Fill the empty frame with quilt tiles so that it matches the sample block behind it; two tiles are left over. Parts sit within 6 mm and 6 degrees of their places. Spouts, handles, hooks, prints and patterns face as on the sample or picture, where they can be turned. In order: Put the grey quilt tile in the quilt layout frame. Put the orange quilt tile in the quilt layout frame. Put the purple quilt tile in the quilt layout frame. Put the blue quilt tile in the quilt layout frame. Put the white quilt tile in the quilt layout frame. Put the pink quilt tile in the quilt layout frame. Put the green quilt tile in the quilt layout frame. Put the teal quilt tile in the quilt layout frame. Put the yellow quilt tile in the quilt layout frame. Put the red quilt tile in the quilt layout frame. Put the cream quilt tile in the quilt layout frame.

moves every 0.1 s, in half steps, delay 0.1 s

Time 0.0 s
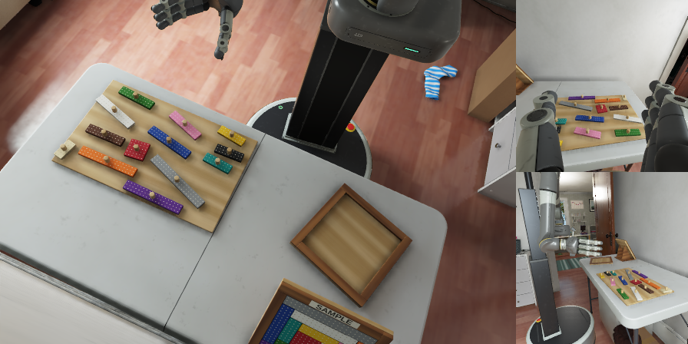C565 R479685427445514418417498555152t500408676i530590678m500590678r470590678e511578467

hold
Ri500503499r500503499
Ri500513494r500513494
Ri500520490r500520490
Ri500528483r500528483
Ri500522485r500522485
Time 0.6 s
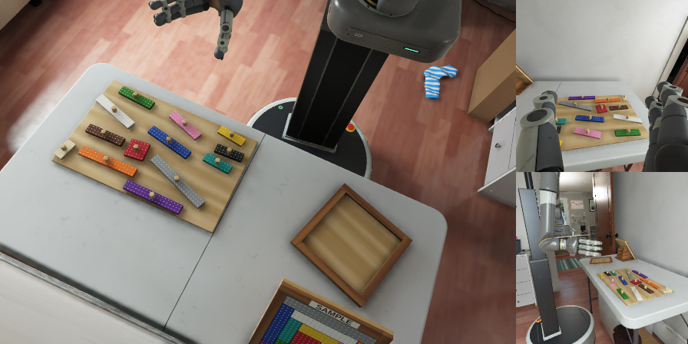C565 R479685427445514418417498555152t500408676i530606671m500590678r470606671e511578467

Ri500512491r500512491
Ri500506495r500506495
Ri500503497r500503497
Rt500501500m500499500
R500496490502502497500t500509500m500491500
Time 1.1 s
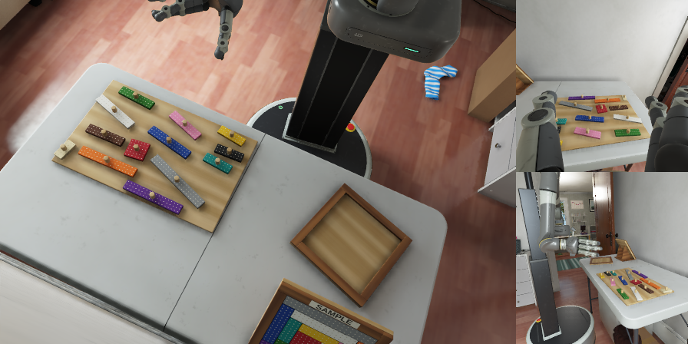C565 R479685427445514418417498555152t500407676i530623659m500590678r470623659e511578467

R499492474504506491500t500512500m500488500
R499488457508512483500t500511499m500489499
R499484447511514476500t500509499m500490499
R499484444513514472500t500508500m500489500
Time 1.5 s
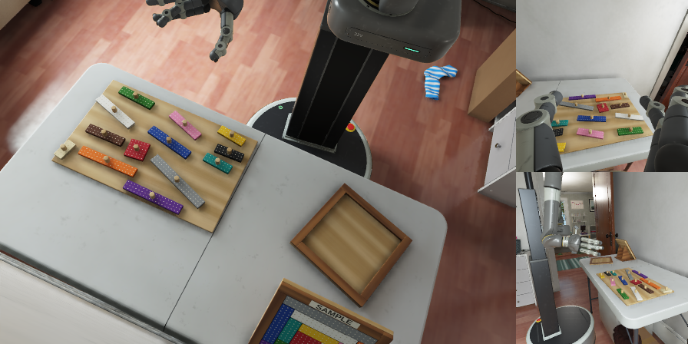C565 R478683421443521421419502559136t500418676i530621660m500578678r470621660e511572458

R497484448514512471500t500507500m500488500
R497486453514510468500t500507500m500488500
R497490458515506466500t500507500m500488500
R497492460515504466500t500507500m500488500
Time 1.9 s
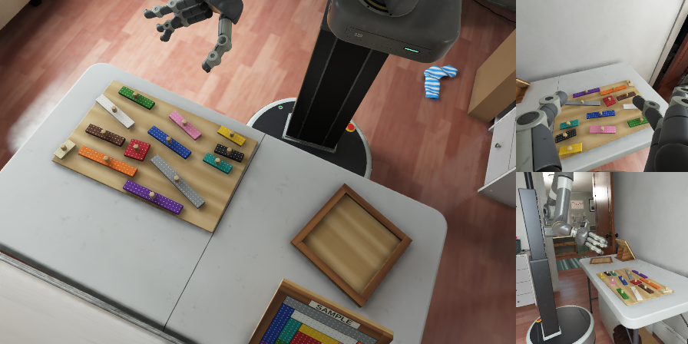C565 R478681410443542429427513567114t500427676i530621660m500564678r470621660e520557433

R496492462515506466500t500508499m500488500
R496494465518506466500t500509500m500488500
R495496466520504467500t500509500m500488500
R495498466521502468500t500510500m500488500
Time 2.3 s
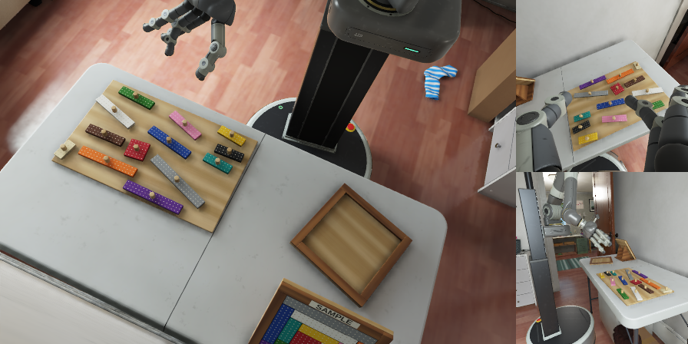C565 R477680402454563437434524571091t500435676i530621660m500550678r470621660e536545419

R495500466521502468500t500510500m500488500
R495502466523502472500t500510500m500488500
R495504466525502474500t500509500m500488500
R494504465528502476500t500511500m500488500
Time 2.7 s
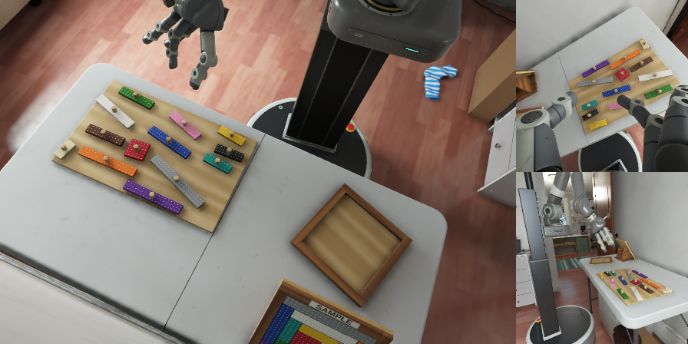C565 R477680395470581449441527576067t500446676i530621660m500536678r470621660e546540412

R493508462530502480500t500512500m500495500
R495512459532502484500t500512500m500495500
R495516459536502489500t500512500m500497500
R497520460536500495500t500513500m500497500
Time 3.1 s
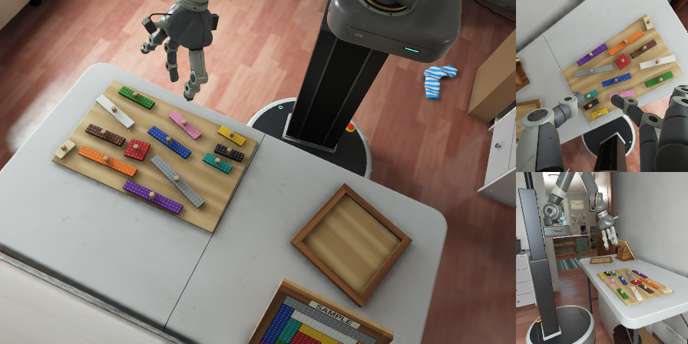C565 R476682387484594469446518582045t500458676i530621660m500526678r470621660e551542400

R500522460536498502500t500513500
R499524462536498509500t500503499m500494499
R499528462535498514500t500509497i500501499m500483494r500501499
R500530463532496517500t500504499i500504497m500497499r500504497
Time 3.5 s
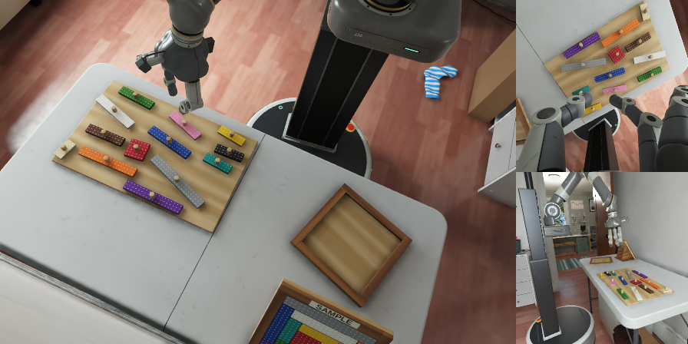C565 R475687379483598496445494583028t500471676i530621660m500522678r470621660e558551380

R501532466530496520500t500511497i500501499m500490496r500501499
R500534467528494523500t500501501i500504496m500510503r500504496
R499538464525492526500
R500546463520490530500
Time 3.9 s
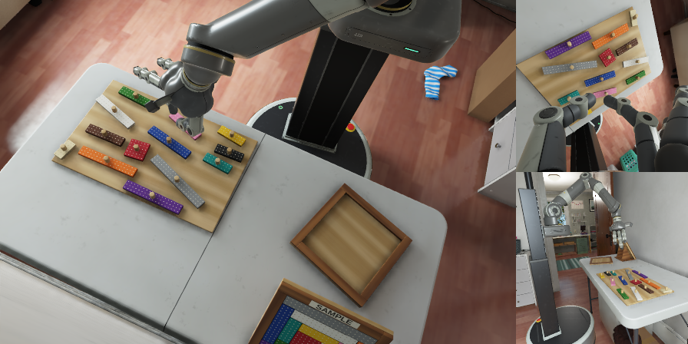C565 R474694371469593517445467577012t500478674i530622659m500513675r470622659e572566359

R500556460512488531500
R500560463500484527500
R498560469488482519500
R497554480482484511500
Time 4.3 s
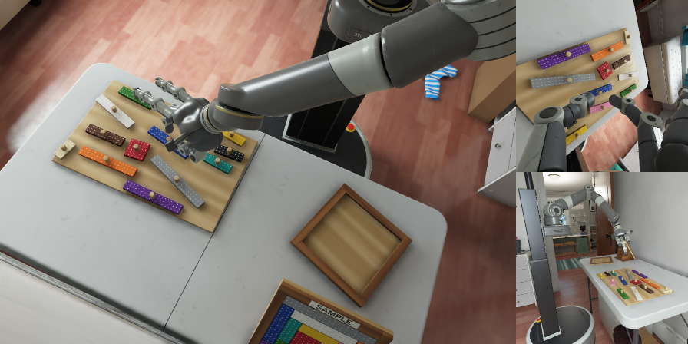C565 R474705362447582521447449568024t500475675i530624657m500523678r470624657e585583346

R497538488479486504500
R499526492480488500500
R499520492480488497500e382448574
R499520492479488494500
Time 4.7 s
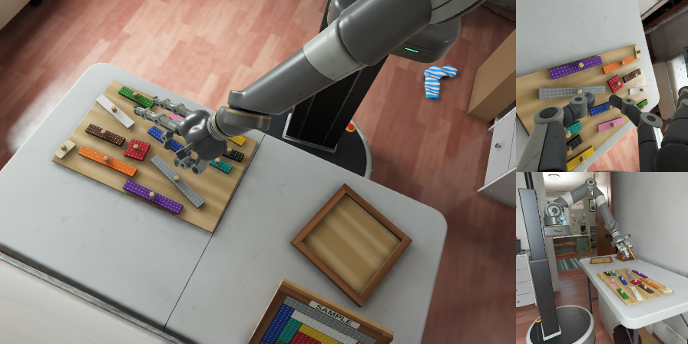C565 R473714358442581505442455568024t500475675i530625657m500523678r470625657e565574355

R499520492479488492500e391474579
R496520495479486492500e400484577
R497522498477486490500e400494580
R498522499474484488500e401502586
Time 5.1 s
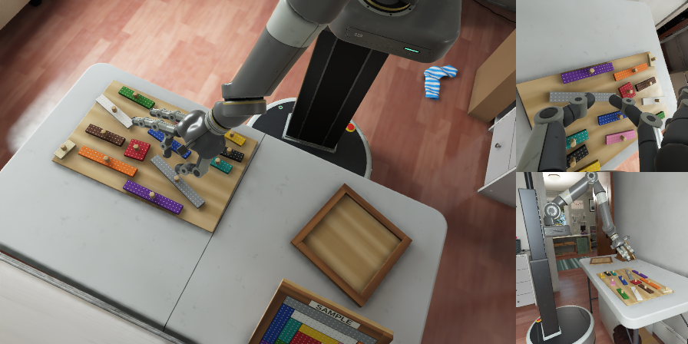C565 R473719356445583487434467568024t500475675i530625657m500523678r470625657e543569370

R496522499472482487500e405510591
R496524502471482486500e404520598
R498526503472484487500e412528594
R499534504482490491500e429538572
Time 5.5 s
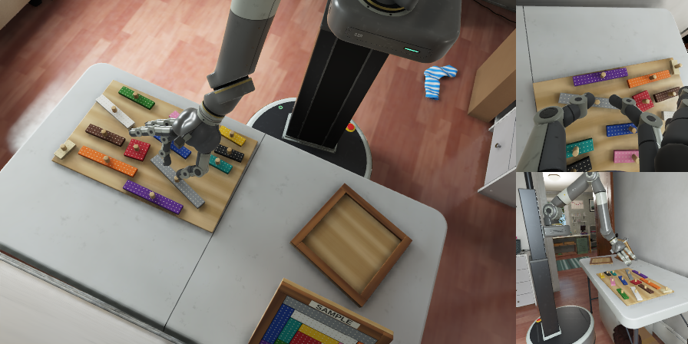C565 R472725354456583465424486563024t500475675i530625657m500523678r470625657e524571387

R498538503491496496500e452540541
R499530502e472530517
R499518502e486518505
R499510504e493510502
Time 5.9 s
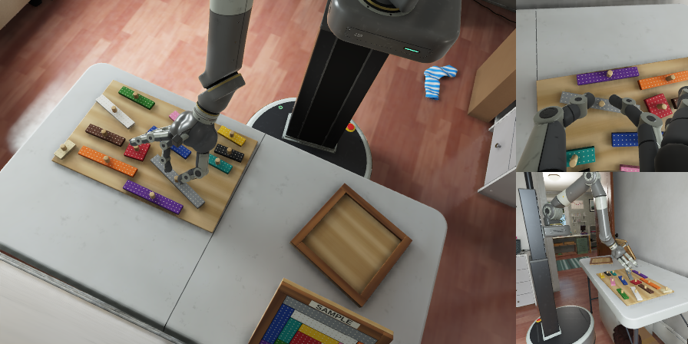C565 R472732354461581456420494560024t500475675i530625657m500523678r470625657e513579396

R500506503e497506500
Re500500500
hold
R500500500
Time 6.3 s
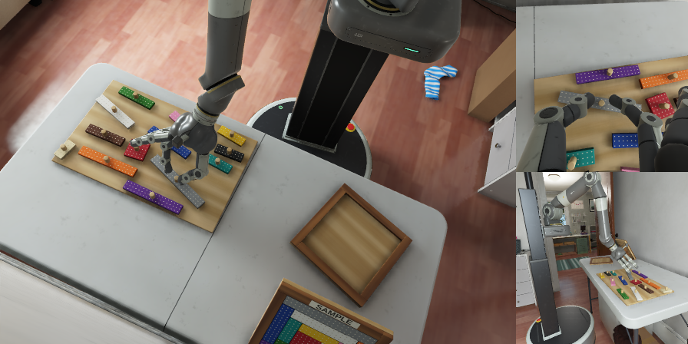C565 R472734355461581456421494560024t500475675i530625657m500523678r470625657e512581396

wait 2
R501510506
R501520508
R500528507
R500530503
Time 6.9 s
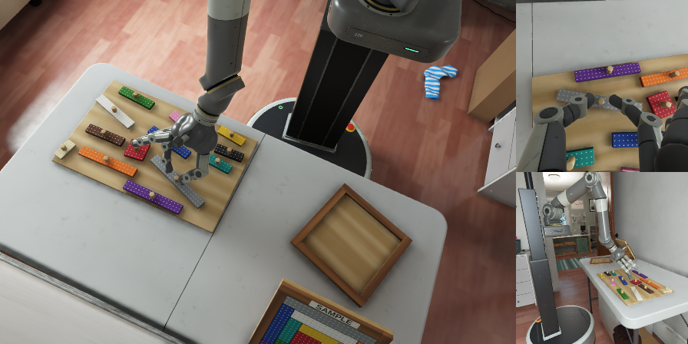C565 R472736356461581456421494560024t500475675i530625657m500523678r470625657e511583396

R502524501
R502516501
R500510500e498510496
R500506500e499508494
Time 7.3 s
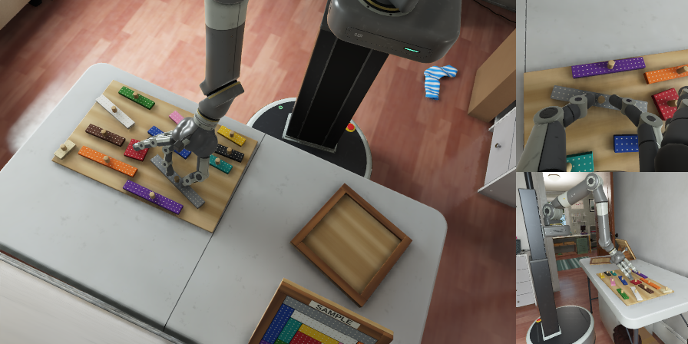C565 R472742356461581456421494560024t500475675i530625657m500523678r470625657e509588395

Re500504497
R500504500
Rt500499501
R500502500500500500500
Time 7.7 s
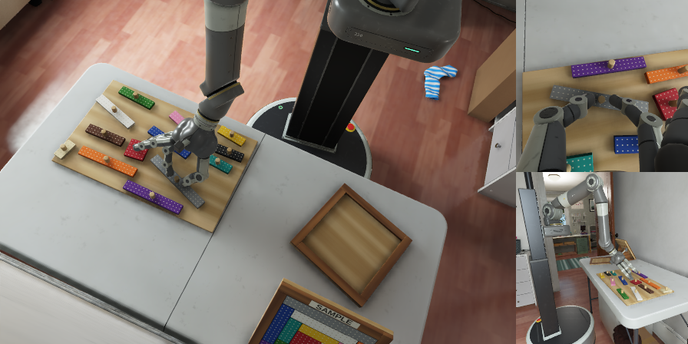C565 R472742356461581456420495560024t500476675i530625657m500523678r470625657e509588395

Rt500498501
R500500500
R500496500t500503500m500497500
R500498500t500504500m500496500
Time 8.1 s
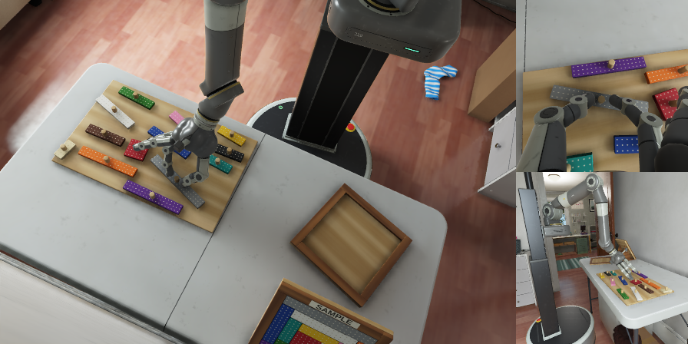C565 R472742356461581456420495560024t500476676i530625657m500523678r470625657e509588395

R500502500t500505500m500496500
Rt500505500m500496500
Rt500505500m500496500
R500502500t500505500m500496500
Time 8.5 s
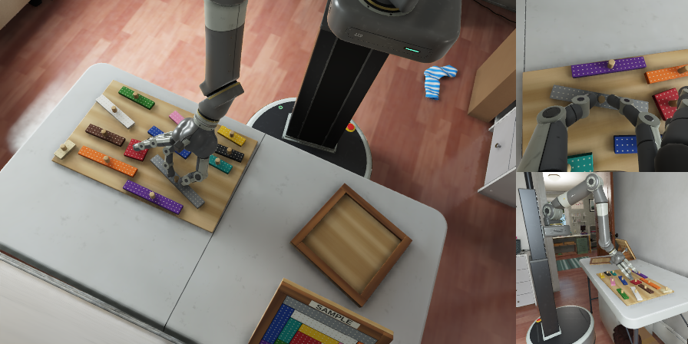C565 R472742356461581456420495560016t500480676i530625657m500519678r470625657e509588395

Rt500505500m500496500
Rt500501500m500499500
Rt500502499i500496504m500496498r500496504
Ri500494505m500495498r500494505
Rt500503499i500493506m500494498r500493506
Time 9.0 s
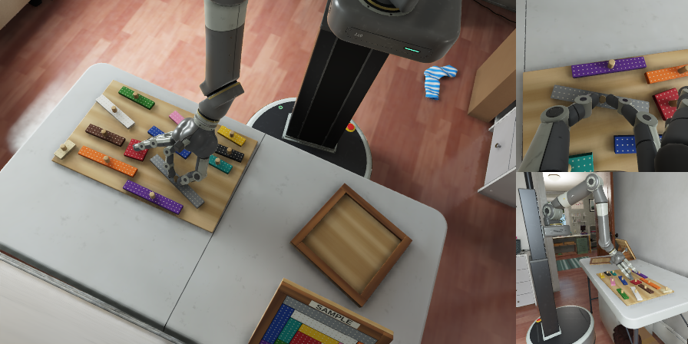C565 R472742356461581456420495560011t500483676i530624657m500517678r470624657e509588395

Ri500494505r500494505
Ri500493505r500493505
R500498500
R500484500
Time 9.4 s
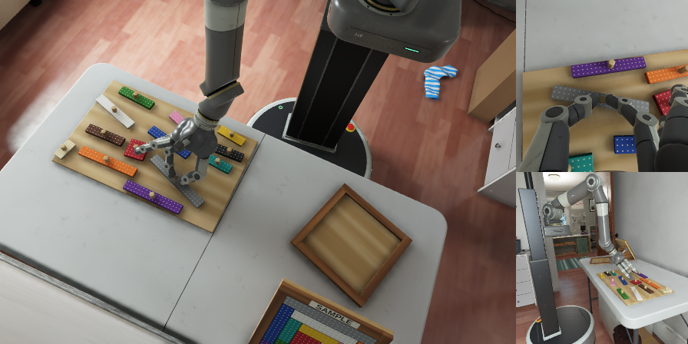C565 R472742356461581456420495560010t500483676i530616664m500516678r470616664e509588395

R504464498i500497502r500497502
R518440489e532442497
R537424480e547426490
R561436468500498500500e554436475
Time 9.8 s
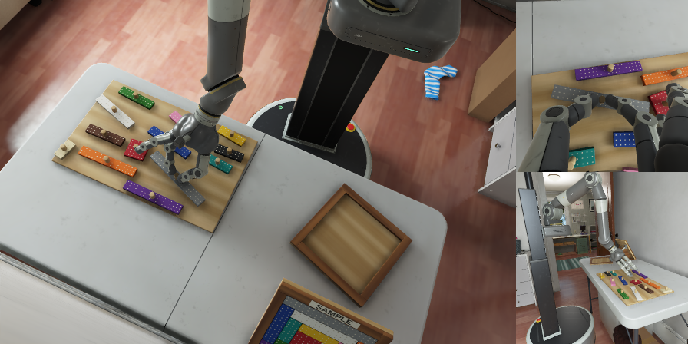C565 R474735355461581456421495560010t500483676i530611667m500516678r470611667e512581395

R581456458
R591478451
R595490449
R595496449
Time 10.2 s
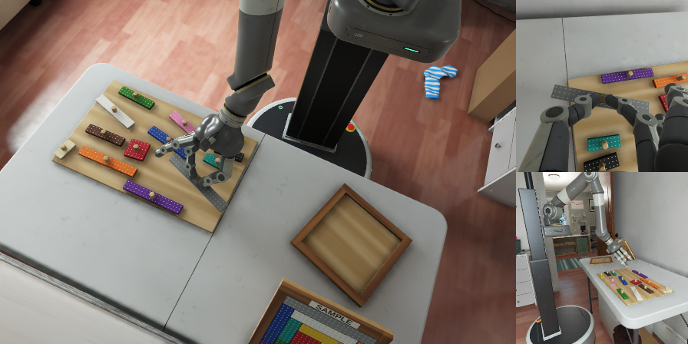C565 R491724346461581455420495560010t500483676i530611668m500516678r470611668e525570387

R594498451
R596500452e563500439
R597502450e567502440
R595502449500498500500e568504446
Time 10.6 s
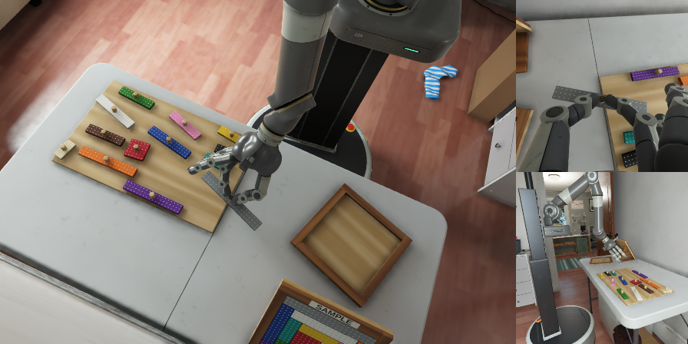C565 R509723337461581456420495560009t500483676i530610668m500515678r470610668e538569374

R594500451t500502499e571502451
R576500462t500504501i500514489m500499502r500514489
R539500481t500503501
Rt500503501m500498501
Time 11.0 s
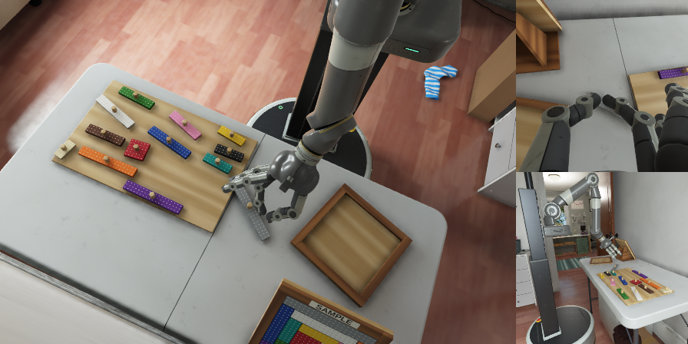C565 R530724326462581455419495559002t500486675i530611668m500511676r470611668e552569364

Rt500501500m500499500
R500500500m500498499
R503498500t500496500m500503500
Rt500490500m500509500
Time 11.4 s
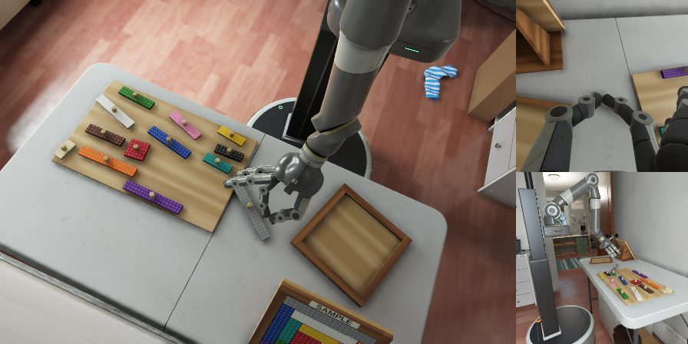C565 R533724325462581455420495559000t500488676i530624657m500510678r470624657e553569363

Rt500487500m500513500
hold
hold
hold
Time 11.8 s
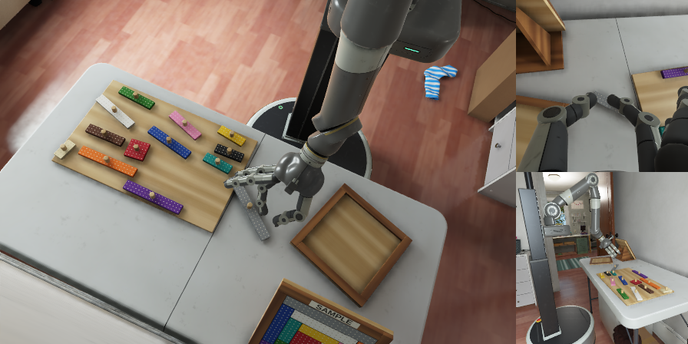C565 R533723325462581455419495559020t500478676i530624657m500521678r470624657e553569363

hold
hold
R493500510
R484500521500502503500
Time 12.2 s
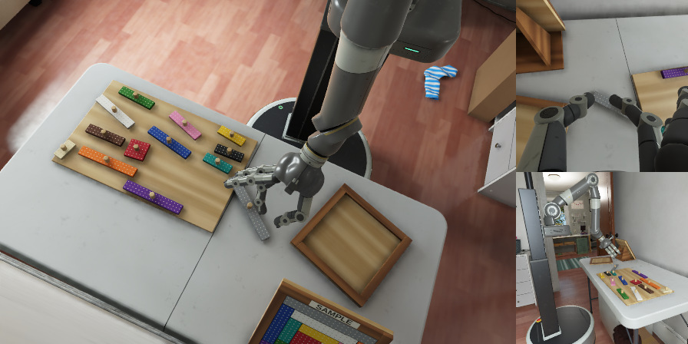C565 R533723325462581455419495559025t500475676i530624657m500523678r470624657e553569363

R474500535502504504500
R468504546502504504500
R466520549501504506500
R465538546501506506500
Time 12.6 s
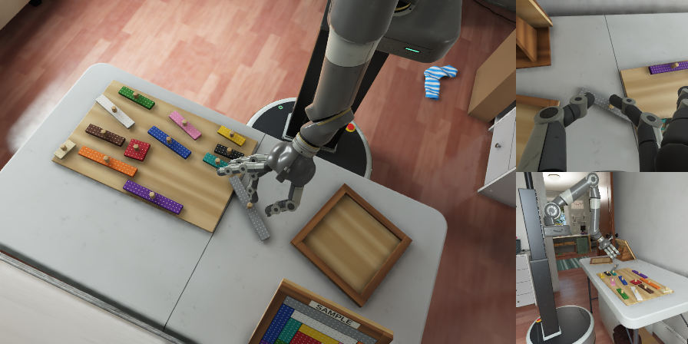C565 R527724333458580457421492561025t500475676i530624657m500523678r470624657e550570365

R478546529501504506500
R492544511
R499534504
R500524503
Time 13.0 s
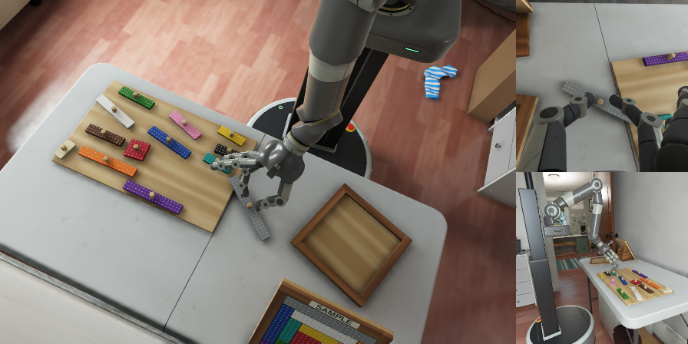C565 R523734339455579458423489563025t500475676i530624657m500523678r470624657e544580361

R500514500
R500506500
hold
R500500500
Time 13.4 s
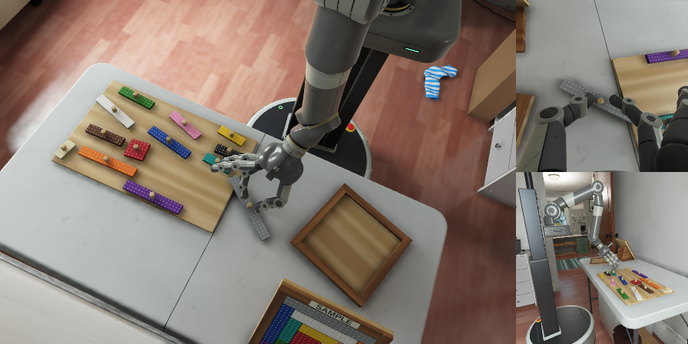C565 R523736339455579458423489563025t500475676i530624657m500523678r470624657e542584360

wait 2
R500508500
R500516500
R498520499
R498520499
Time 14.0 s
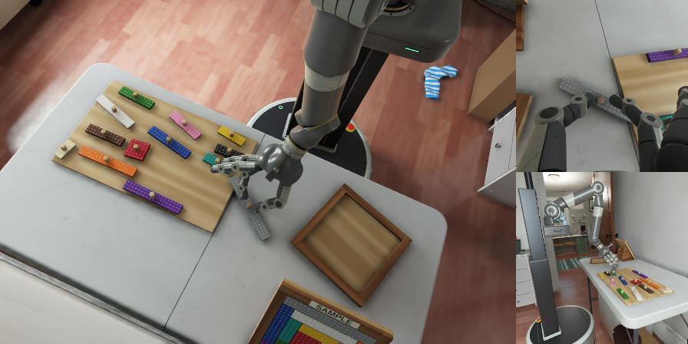C565 R523738339455579458423489563025t500475676i530624657m500523678r470624657e542586359

R499518502
R499514502
R500510500
R500506500
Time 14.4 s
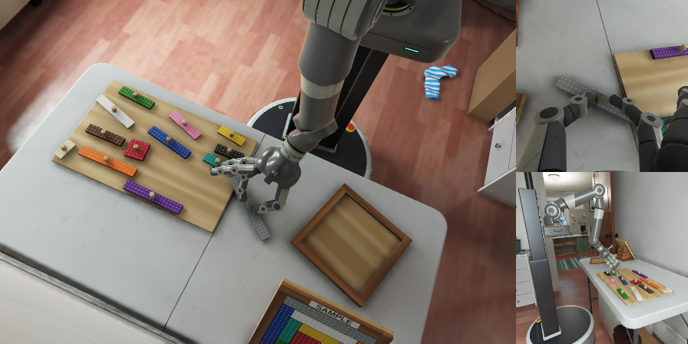C565 R522742339455579458423489563025t500475676i530624657m500523678r470624657e541590358

hold
R500502500
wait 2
R500498500
R500496500t500504500m500496500
R500500500t500505500m500495500
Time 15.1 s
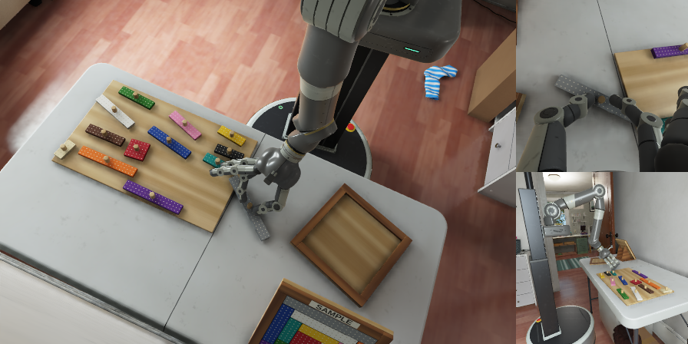C565 R522743339455579458423489563025t500475676i530624657m500523678r470624657e540591358

R500504500t500505500
Rt500505500m500495500
Rt500505500m500495500
Rt500505500m500495500
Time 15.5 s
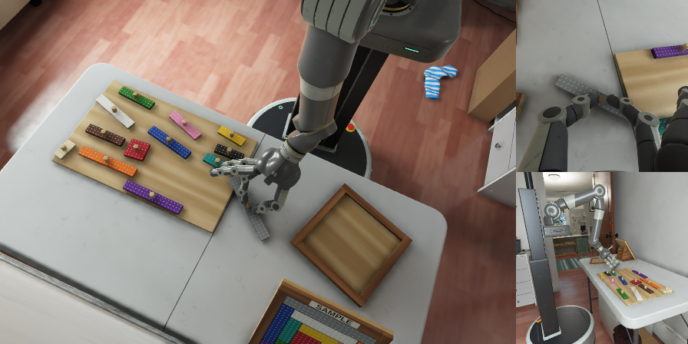C565 R522743339455579458423489563016t500480676i530624657m500519678r470624657e540591358

Rt500505500m500499500
Rt500502499i500500501m500497498r500500501
Ri500495504m500495498r500495504
Rt500503499i500493506m500493498r500493506
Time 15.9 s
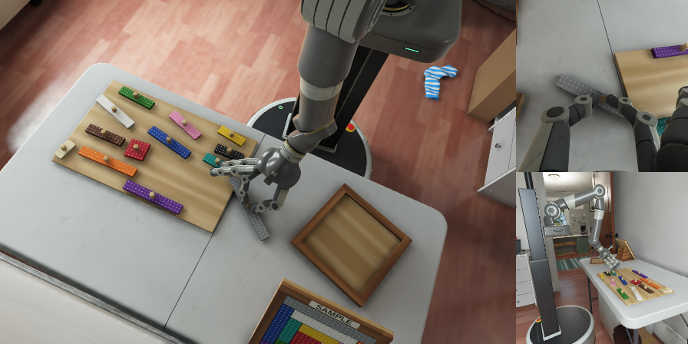C565 R523743339455579458423489563010t500483676i530625657m500517678r470625657e540591358

R500502500t500503499
hold
hold
R500484500
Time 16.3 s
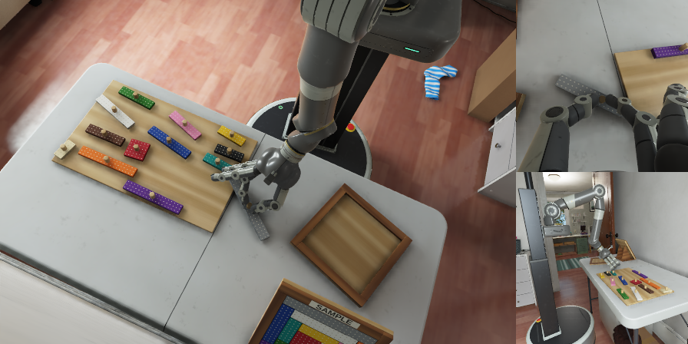C565 R522743339455579458423489563010t500483676i530614666m500516678r470614666e540591358

R501464498i500503498r500503498
R513440490500498500500
R529426482500496500500
R550432467500492500500
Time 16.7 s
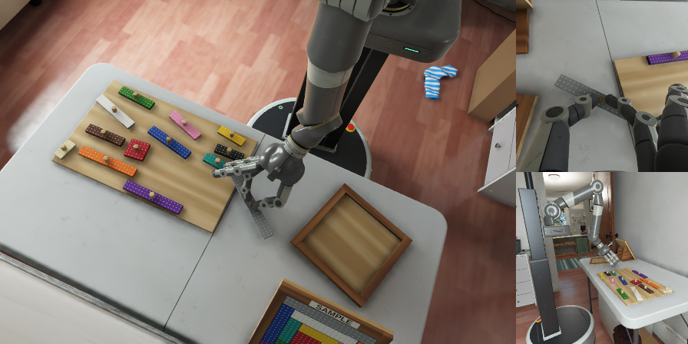C565 R524733337455579458422489562010t500483676i530616665m500515678r470616665e543583360

R569450454500488497500
R579472447500486497500
R585486443500484497500
R584494441500484497500
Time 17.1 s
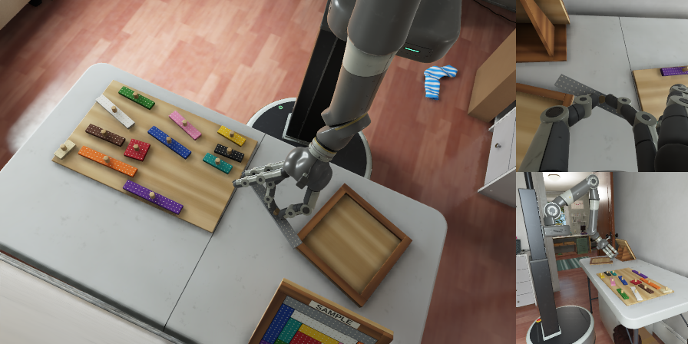C565 R540724327461579453416491554010t500483676i530617664m500515678r470617664e555571361

R584498441498484496500
R585500443498484496500
R585504443500484497500
R583508442500486497500
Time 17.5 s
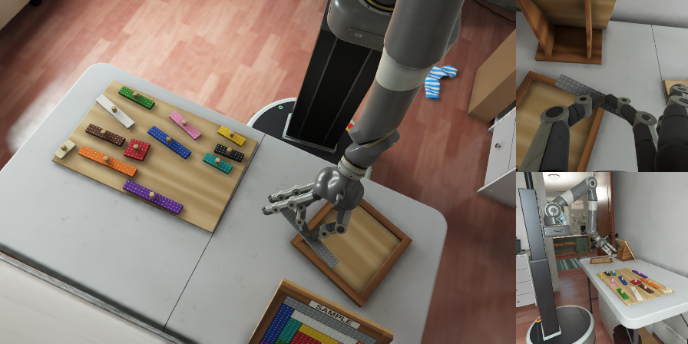C565 R557724316468580449411493545010t500483676i530617664m500515678r470617664e566571357

R581514445500486497500
R563524459498490499500
R543532472498494499500
R521530486
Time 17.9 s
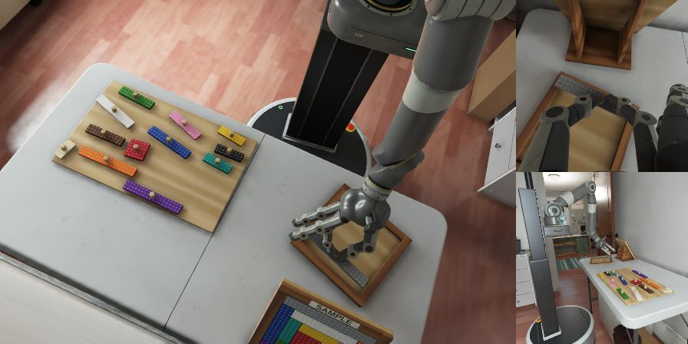C565 R575728304474580446407494536010t500483676i530617664m500515678r470617664e575575352

R505522496
R499512502
R499506502
R500502500
